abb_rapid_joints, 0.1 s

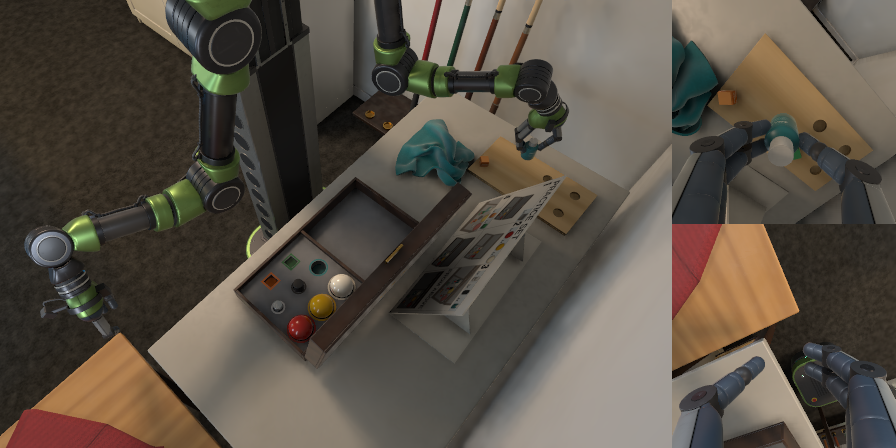R joints 101 10 101 41 -100 110, 62 -670 133, 0 0 -100, -94 34 0, 42, tips 0 -30 145, 12 29 146, -12 29 146. L joints 16 2 108 -14 -73 -160, 509 374 123, 0 0 -100, 79 61 0, 27, tips 0 22 144, 12 -22 146, -12 -23 146. Torso joints 691. Base. Camera 683 -572 1120, -35 36 -86, 74 67 -3
T_ROB_R: MoveAbsJ [101.5,9.5,101.4,40.5,-100.5,110.0], vmax, fine, tool0;
T_ROB_R: g_MoveTo 41.7;
T_ROB_R: Set_thumb [0.0,-29.8,145.4];
T_ROB_R: Set_index [11.5,29.1,146.5];
T_ROB_R: Set_middle [-11.5,29.1,146.5];
T_ROB_L: MoveAbsJ [16.5,2.5,108.5,-13.9,-73.1,-159.7], vmax, fine, tool0;
T_ROB_L: g_MoveTo 27.3;
T_ROB_L: Set_thumb [0.0,22.1,144.3];
T_ROB_L: Set_index [11.5,-22.1,146.0];
T_ROB_L: Set_middle [-11.5,-22.5,146.1];
Set_torso [690.5];
Set_base [0.0,0.0,0.0];

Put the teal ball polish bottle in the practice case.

T_ROB_R: g_MoveTo 42.2;
T_ROB_R: Set_thumb [0.0,-30.3,145.0];
T_ROB_R: Set_index [11.5,29.4,146.5];
T_ROB_R: Set_middle [-11.5,29.4,146.5];
T_ROB_L: MoveAbsJ [7.9,-2.3,116.2,-18.1,-77.9,-153.9], vmax, fine, tool0;
T_ROB_L: g_MoveTo 12.3;
T_ROB_L: Set_thumb [0.0,11.9,140.9];
T_ROB_L: Set_index [11.5,-12.5,143.1];
T_ROB_L: Set_middle [-11.5,-12.7,143.2];
Set_base [-0.1,0.0,0.0];
